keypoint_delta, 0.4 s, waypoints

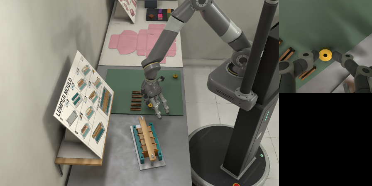R 42 1221 1229, 0 100 0, 64 0 -77, 25, tips 0 -25 176, 30 108 169, 0 23 178, -30 109 169. Base. Camera 1269, -1 68 74, 100 2 0

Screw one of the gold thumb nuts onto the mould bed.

R500443448509499486495499514t500506498i500490505m500491497r500498501 B500500500
